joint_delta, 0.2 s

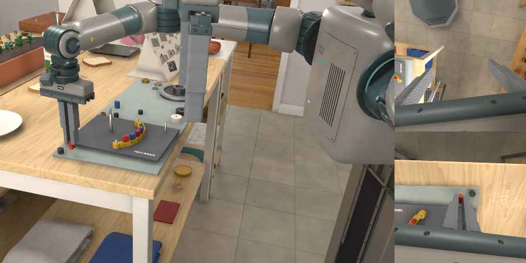R joints 92 24 -98 72 -86 84 -18, 728 -153 57, -1 0 -100, 91 -41 0, 9. L joints 133 48 -100 116 125 -98 68, 460 244 352, 0 0 -100, 0 100 0, 128. Torso joints 711. Base. Camera 514 784 565, -12 -88 -45, -99 9 7

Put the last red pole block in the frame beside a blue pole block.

R532569500617523526470491 L500500500502499501501500 T501 B500500500
